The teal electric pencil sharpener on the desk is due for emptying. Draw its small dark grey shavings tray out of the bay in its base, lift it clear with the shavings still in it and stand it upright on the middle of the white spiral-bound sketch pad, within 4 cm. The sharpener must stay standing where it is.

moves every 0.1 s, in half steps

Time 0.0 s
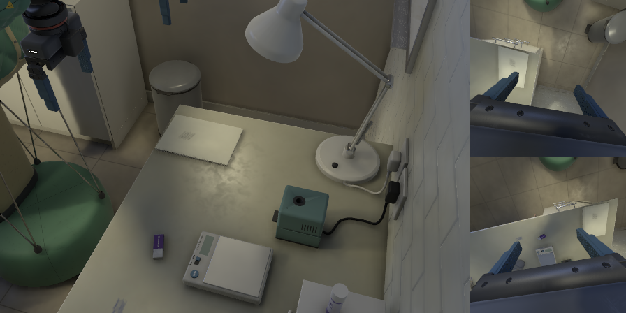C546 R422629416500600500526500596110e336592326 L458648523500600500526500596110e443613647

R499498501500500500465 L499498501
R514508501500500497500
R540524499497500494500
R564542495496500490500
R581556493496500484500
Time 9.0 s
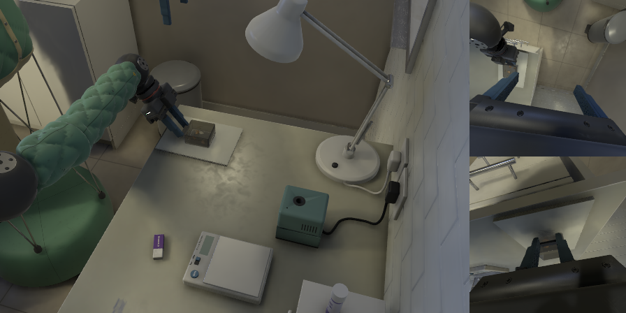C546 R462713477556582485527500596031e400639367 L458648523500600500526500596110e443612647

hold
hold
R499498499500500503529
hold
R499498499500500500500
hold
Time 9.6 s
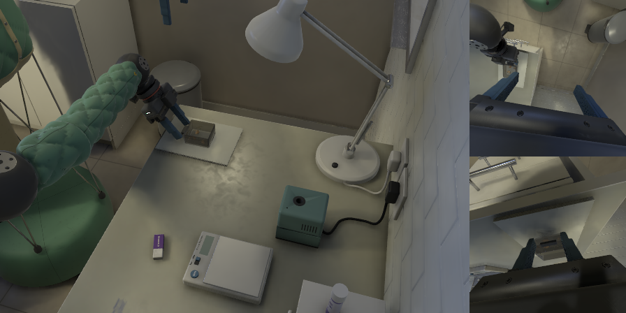C546 R462713477555582485527500596060e400639367 L458648523500600500526500596110e443612646

hold
hold
R494494500
R477476505
R461452508
R454426512e503466494
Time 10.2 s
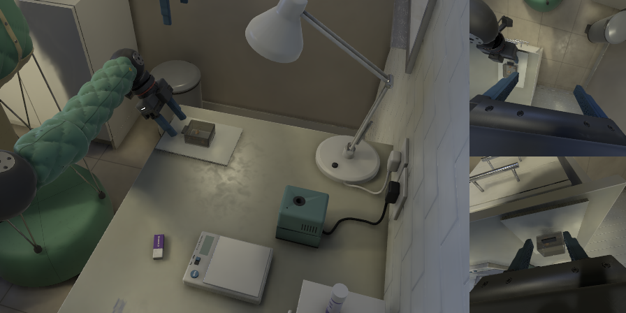C546 R458708478555582485526500596060e400638366 L458648523500600500526500596110e443612646

R456410511e506454497
R464412509e506454500
R474430505
R486458502
hold
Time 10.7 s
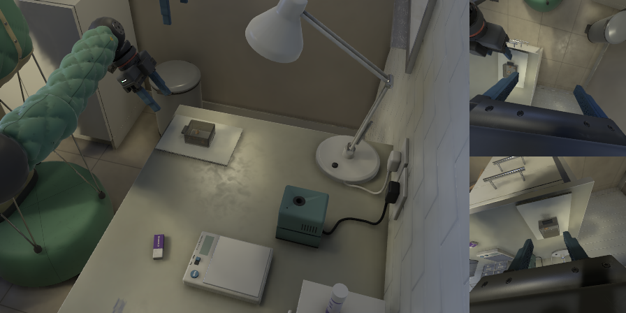C546 R450689480555582485526500596060e401627366 L458648524500600500526500596110e443612646

hold
hold
hold
hold
hold
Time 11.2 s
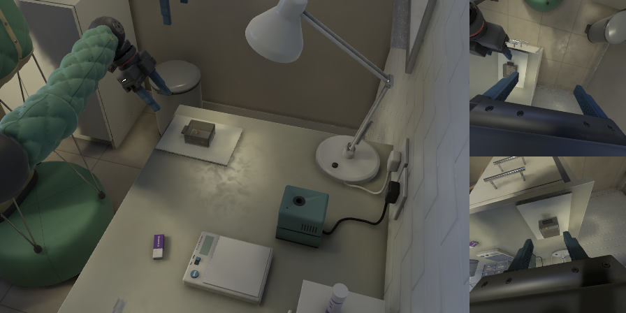C546 R450689480555582485527500596060e401627366 L458648523500600500526500596110e443612646

hold
hold
hold
hold
hold
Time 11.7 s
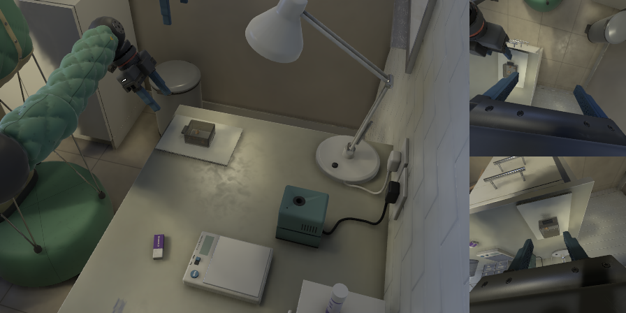C546 R450689480555582485527500596060e401627366 L458648523500600500526500596110e443612646

done
